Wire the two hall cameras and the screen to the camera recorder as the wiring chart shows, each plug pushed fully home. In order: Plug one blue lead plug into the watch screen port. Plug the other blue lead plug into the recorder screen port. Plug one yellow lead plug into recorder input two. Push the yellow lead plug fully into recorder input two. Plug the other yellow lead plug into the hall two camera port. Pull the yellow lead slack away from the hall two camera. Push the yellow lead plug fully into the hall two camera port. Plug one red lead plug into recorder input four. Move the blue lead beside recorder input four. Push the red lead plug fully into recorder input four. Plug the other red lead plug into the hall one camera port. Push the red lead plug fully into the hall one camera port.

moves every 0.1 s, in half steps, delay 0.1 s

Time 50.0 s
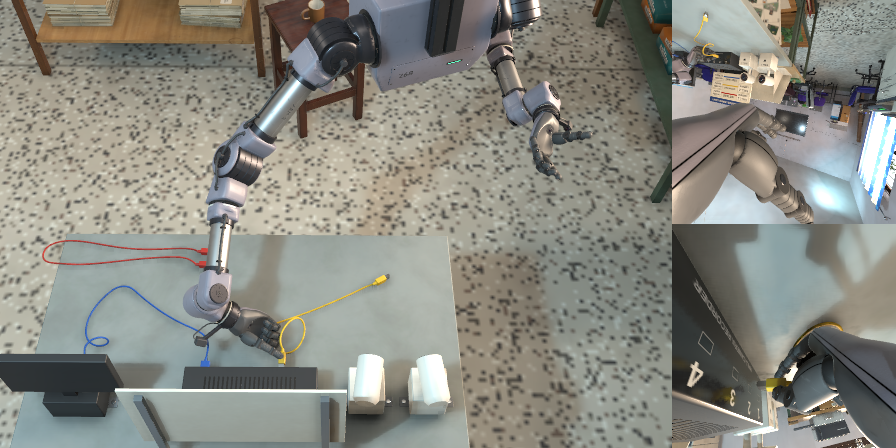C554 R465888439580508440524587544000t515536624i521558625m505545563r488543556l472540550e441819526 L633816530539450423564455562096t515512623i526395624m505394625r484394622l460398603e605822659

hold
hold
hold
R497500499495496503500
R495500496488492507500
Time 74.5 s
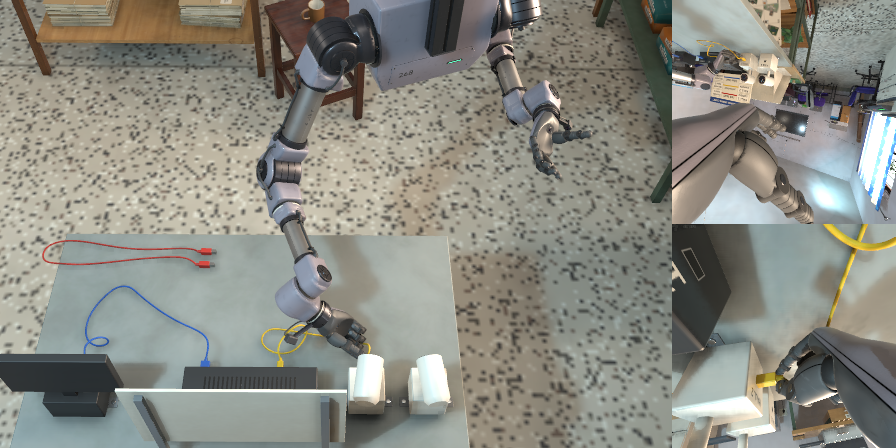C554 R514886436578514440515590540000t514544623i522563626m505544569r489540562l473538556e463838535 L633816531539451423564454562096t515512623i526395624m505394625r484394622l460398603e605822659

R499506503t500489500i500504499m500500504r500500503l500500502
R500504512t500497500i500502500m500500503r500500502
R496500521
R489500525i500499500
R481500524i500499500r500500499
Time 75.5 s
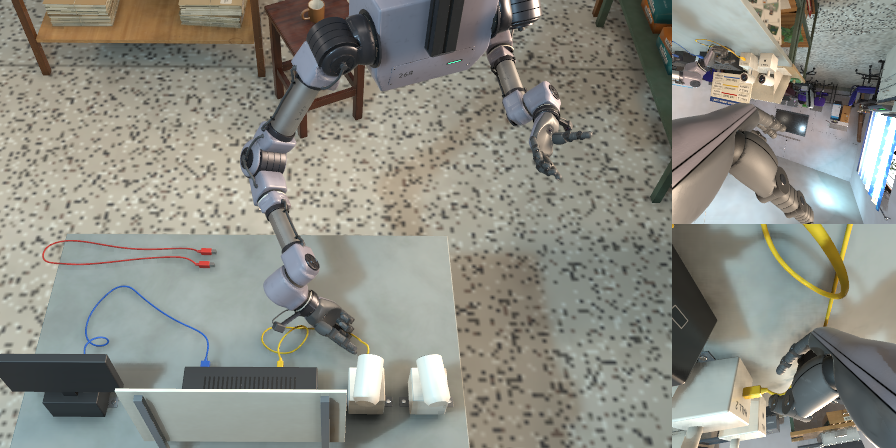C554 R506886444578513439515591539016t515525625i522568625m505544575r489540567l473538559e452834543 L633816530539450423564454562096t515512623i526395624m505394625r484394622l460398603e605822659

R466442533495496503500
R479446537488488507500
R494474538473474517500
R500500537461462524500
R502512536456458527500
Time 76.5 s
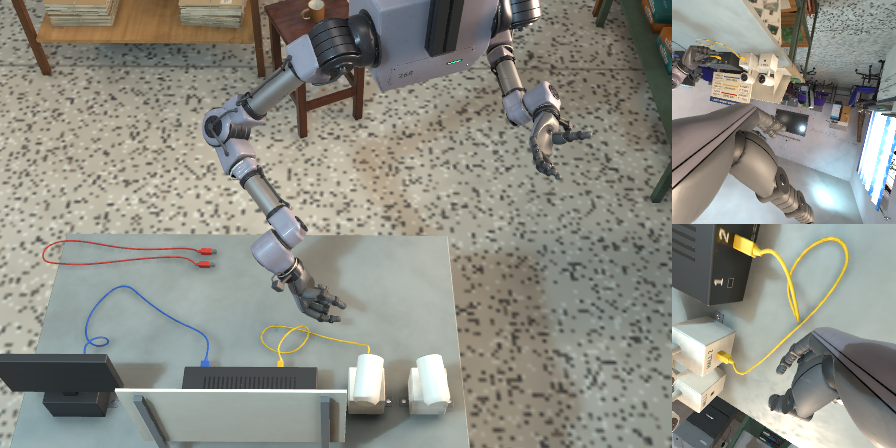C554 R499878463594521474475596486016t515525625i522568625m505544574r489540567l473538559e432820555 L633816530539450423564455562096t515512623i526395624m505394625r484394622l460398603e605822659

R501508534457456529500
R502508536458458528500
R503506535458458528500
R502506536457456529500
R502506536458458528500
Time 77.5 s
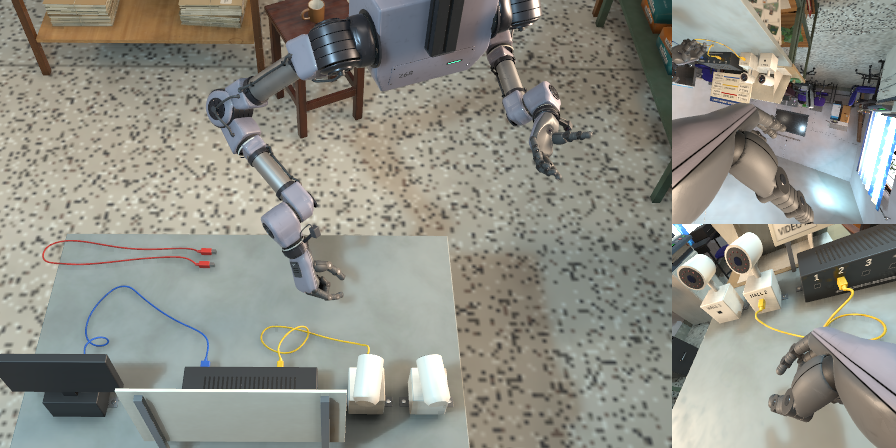C554 R499883483575565512483537409016t515525625i522568625m505544574r489540567l473538559e433819572 L633816530539450423564455562096t515512623i526395624m505394625r484394622l460398603e605822659

R502502524477476515500
R501504518482482512500
R502502512487488510500
R501500506491492505500
R499500503497496502500
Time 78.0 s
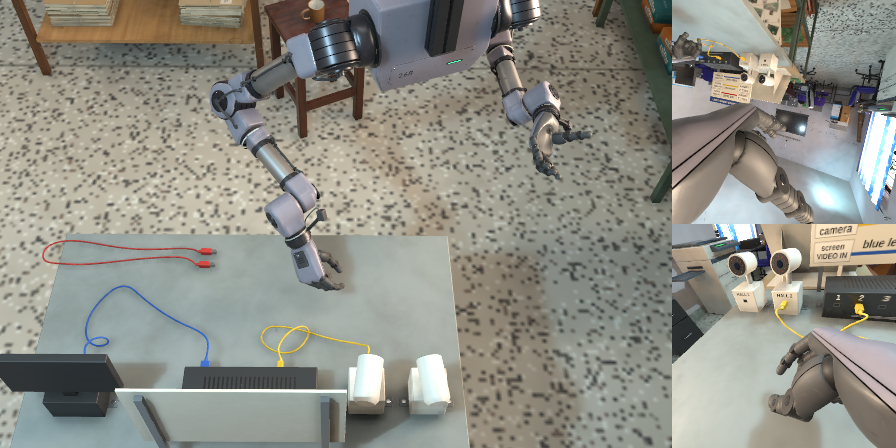C554 R499884489561578512499515401016t515525625i522568625m505544574r489540567l473538559e435819578 L633816530539450423564455562096t515512623i526395624m505394625r484394622l460398603e605822659

hold
hold
hold
B499497498
B496487489
B492472475
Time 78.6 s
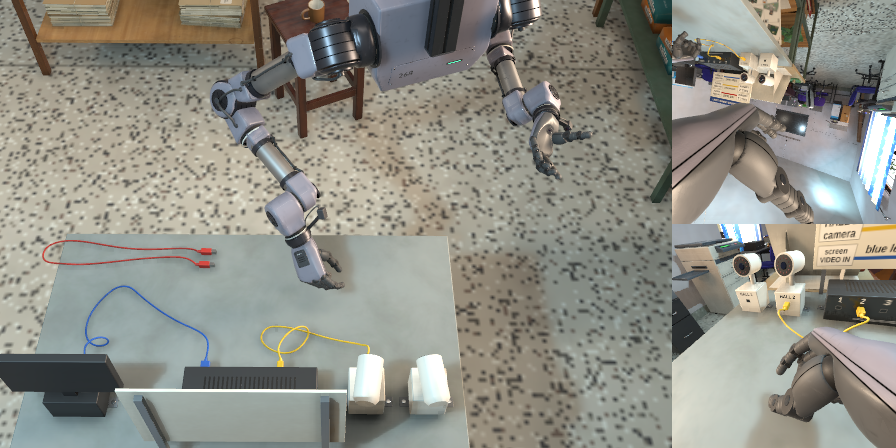C554 R499884490560579511501514401016t515525625i522568625m505544574r489540567l473538559e434819579 L633816530539450423564455562096t515512623i526395624m505394625r484394622l460398603e605822659

B488458462
B485451456
B484450456
B487456461
B491469473
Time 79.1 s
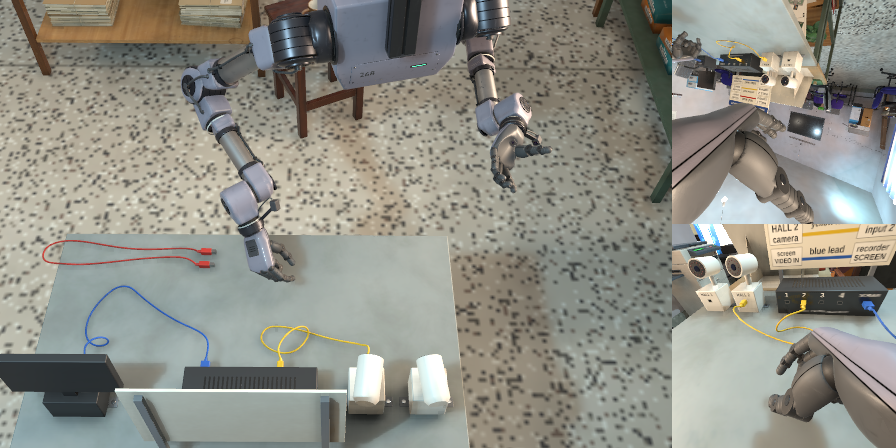C554 R465884496561579504488514402016t515525625i522568625m505544574r489540567l473538559e412819593 L603816518529450418572455553096t515512623i526395624m505394625r484394622l460398603e592822650

B496485486
B498489490
B498480482
B496464468
B495452458
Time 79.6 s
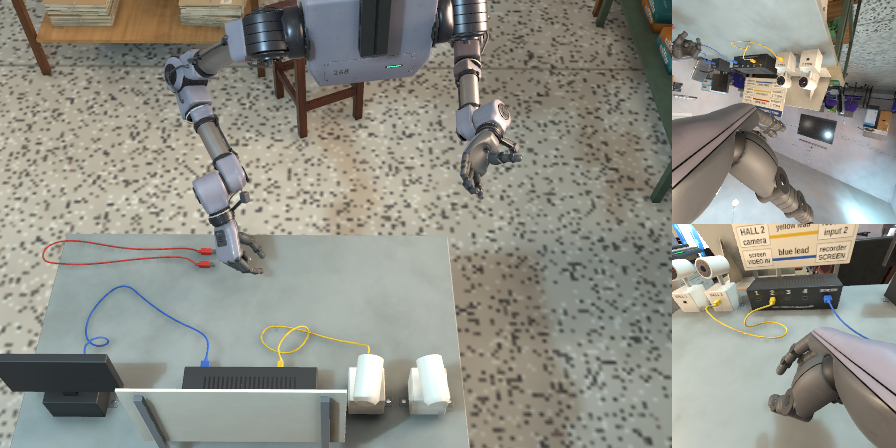C554 R447884501562579499481514403016t515525625i522568625m505544574r489540567l473538559e401819601 L587816513523450416575454547096t515512623i526395624m505394625r484394622l460398603e584822645

B494447455
B494451458
B496462468
B498479481
hold
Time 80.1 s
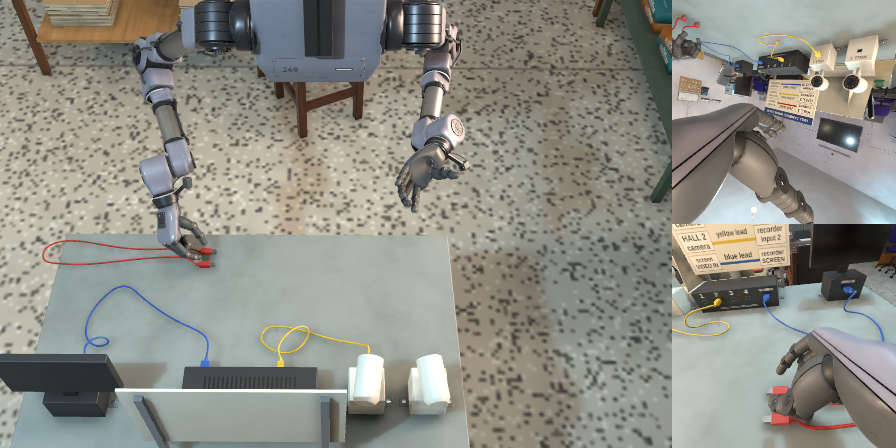C554 R408884511560579490467514407016t515525625i522568625m505544574r489540567l473538559e379819617 L549816503511450414582455536096t515512623i526395624m505394625r484394622l460398603e567822634

hold
hold
hold
hold
hold
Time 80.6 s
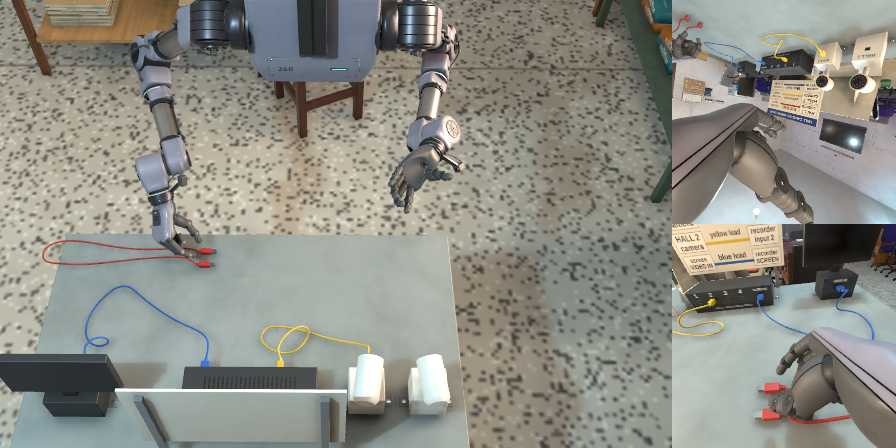C554 R407884512560579489466514407016t515525625i522568625m505544574r489540567l473538559e378819618 L547816503509450414582455535096t515512623i526395624m505394625r484394622l460398603e566822633

hold
R505516493
R510530485
R517538481
R515536482502502499500
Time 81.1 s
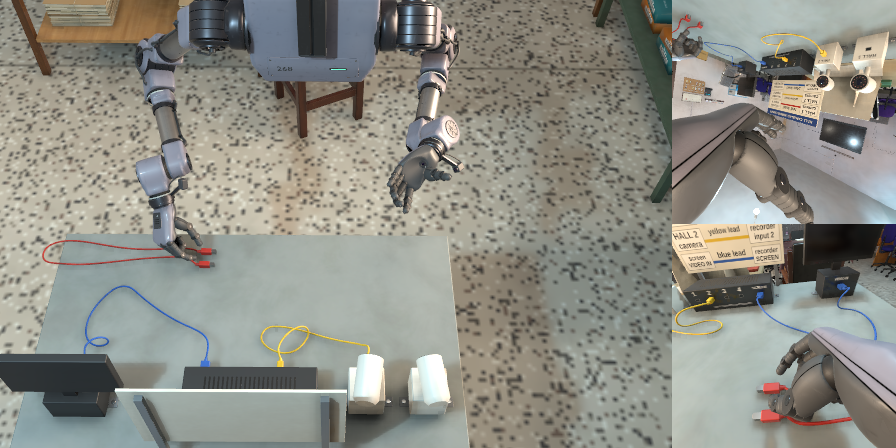C554 R408886511560579489466514407016t515525625i522568625m505544574r489540567l473538559e383823618 L547816503510450414582455535096t515512623i526395624m505394625r484394622l460398603e566822633

R509532488
R506526494
R503520498
R501518502
R500512500
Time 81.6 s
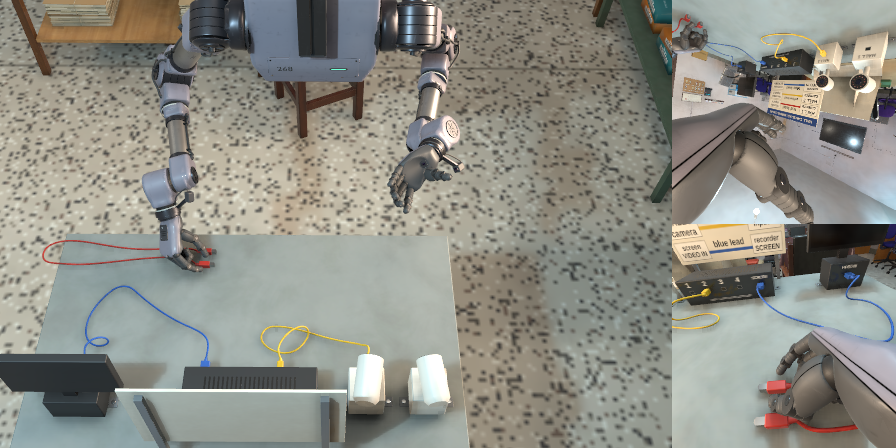C554 R411895508561579489465515407016t515525625i522568625m505544574r489540567l473538559e392831615 L547816503510450414582455535096t515512623i526395624m505394625r484394622l460398603e566822633

R500508500
hold
hold
hold
R500500500t500504500i500498501
R503498501t500506500i500496500
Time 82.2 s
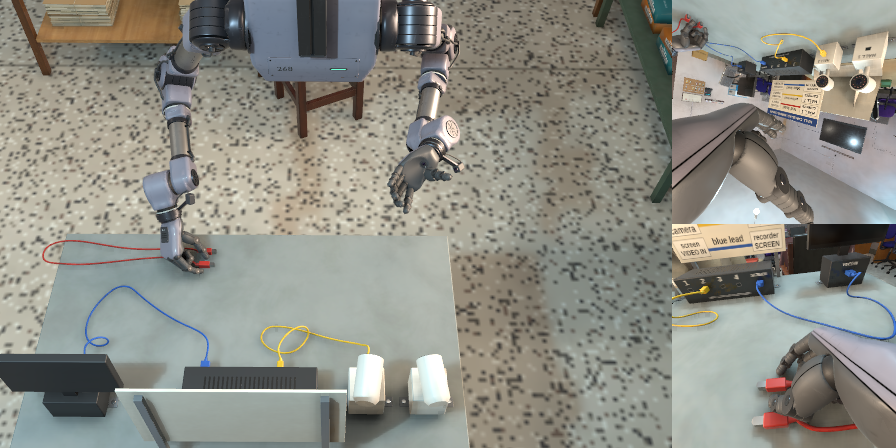C554 R411896508561579489465514407016t515525625i522567625m505544574r489540567l473538559e393831614 L547816503509450414582455535096t515512623i526395624m505394625r484394622l460398603e566822633

Ri500495500
Rt500505500i499494500
Rt500505500i500495500
Rt500505500i500495500
Rt500505500i499494500
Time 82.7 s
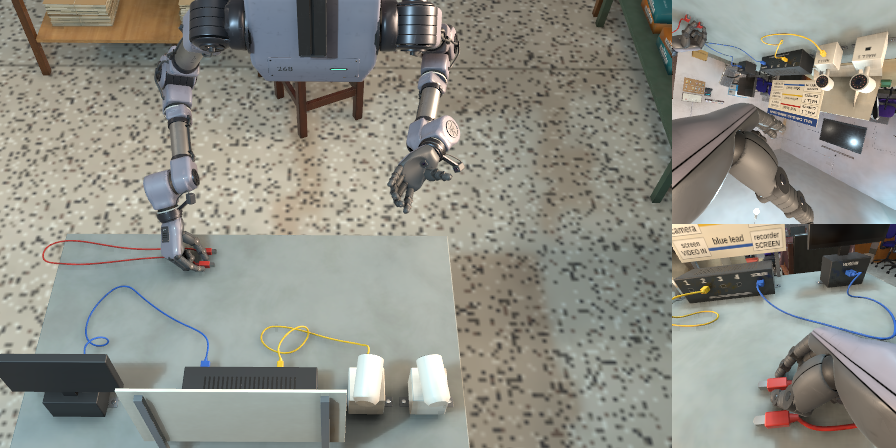C554 R411896508561579489465515407005t515532625i522561626m505544574r489540567l473538559e393832615 L547816503509450414582455535096t515512623i526395624m505394625r484394622l460398603e566822633

R500498500t500504498i499495498
R500496500t502514495i499486494m500500497r500500497l500500498
R500494500t503523490i498478489
R500484500t504525490i498477489m500500497r500500497l500500497
R500476500i498477489m500500497r500500497
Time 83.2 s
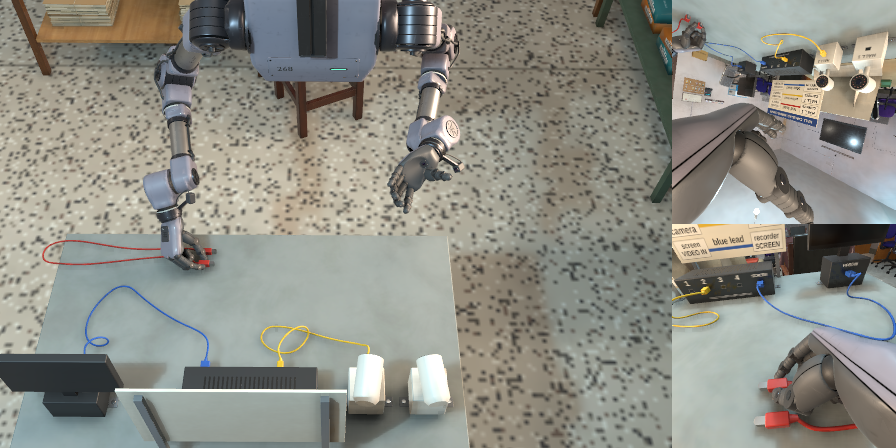C554 R411896508561579489465515407001t514535624i521558625m505544573r489540565l473538559e393831615 L547816503509450414582455535096t515512623i526395624m505394625r484394622l460398603e566822633

R500466500m500500497r500500497l500500498
R500462500m500500497r500500497l500500498
R500466500m500500497r500500497l500500498
R500474500
R500484500t507523491m500500497r500501497l500501498
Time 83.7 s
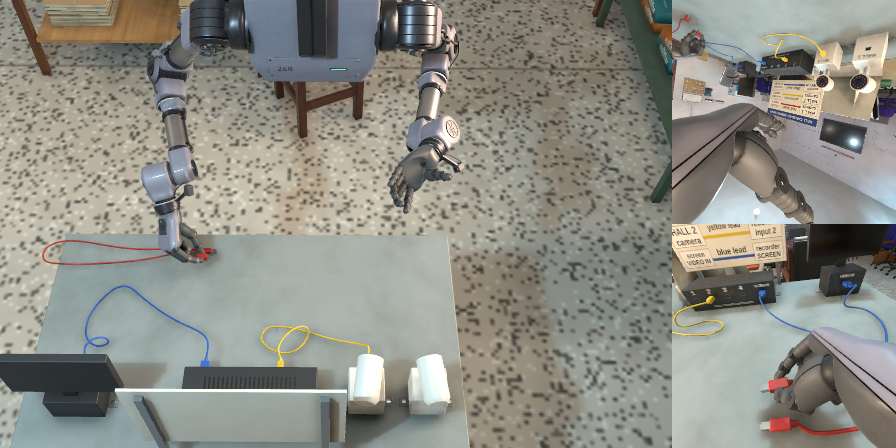C554 R411887508561579489465515407000t512536624i521557625m505544568r489540560l473538555e388828616 L547816503509450414582455535096t515512623i526395624m505394625r484394622l460398603e566822633

R500492500
R500496500t508524490m500500497r500501498l500501498
hold
Rm500501498r500501499l500501498
hold
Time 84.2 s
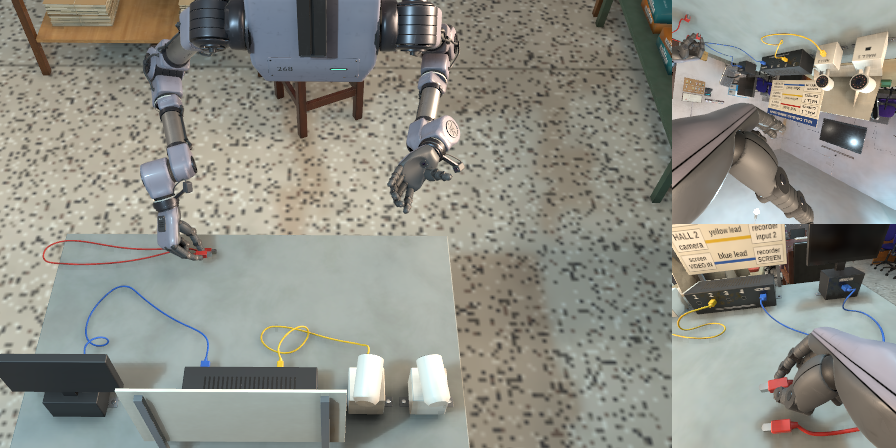C554 R411885508561579489465515408000t513536624i521557625m505544564r488541557l473539552e386826616 L547816503509450414582455535096t515512623i526395624m505394625r484394622l460398603e566822633

hold
hold
hold
R502500499
hold
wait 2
